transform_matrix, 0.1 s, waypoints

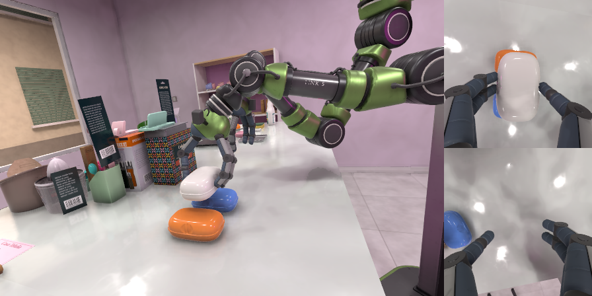R 612 -305 114, 5 -8 -100, -83 -55 0, 80, tips 0 -49 145, 12 48 147, -12 48 147. L 795 -148 98, 37 23 -90, 68 -73 9, 65, tips 0 42 145, 12 -39 147, -12 -40 147. Camera 923 284 264, -37 -90 -23, -90 41 -12
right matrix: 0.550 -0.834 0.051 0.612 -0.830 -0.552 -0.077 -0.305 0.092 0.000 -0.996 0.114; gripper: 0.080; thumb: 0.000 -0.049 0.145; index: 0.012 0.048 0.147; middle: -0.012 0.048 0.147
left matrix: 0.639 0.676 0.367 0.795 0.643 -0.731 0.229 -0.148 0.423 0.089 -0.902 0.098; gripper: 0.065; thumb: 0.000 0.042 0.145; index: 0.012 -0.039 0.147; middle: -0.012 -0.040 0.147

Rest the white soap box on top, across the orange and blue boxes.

right matrix: 0.557 -0.829 0.049 0.613 -0.826 -0.559 -0.071 -0.304 0.086 -0.001 -0.996 0.114; gripper: 0.081; thumb: 0.000 -0.050 0.145; index: 0.012 0.049 0.147
left matrix: 0.639 0.674 0.372 0.796 0.643 -0.733 0.223 -0.150 0.423 0.097 -0.901 0.097; gripper: 0.051; thumb: 0.000 0.031 0.144; index: 0.012 -0.030 0.146; middle: -0.012 -0.030 0.146
